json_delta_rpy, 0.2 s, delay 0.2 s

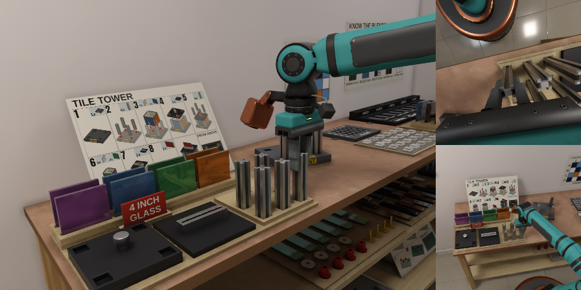R 409 212 106, 0 0 -100, -19 98 0, 24. Base. Camera -189 708 371, 87 -42 -27, -45 -89 -5

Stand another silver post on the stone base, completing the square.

{"arm": {"position": {"x": 20.7, "y": -7.1, "z": 17.2}, "rotation": {"roll": 0.0, "pitch": 0.1, "yaw": -0.5}, "grip": 0.00}}
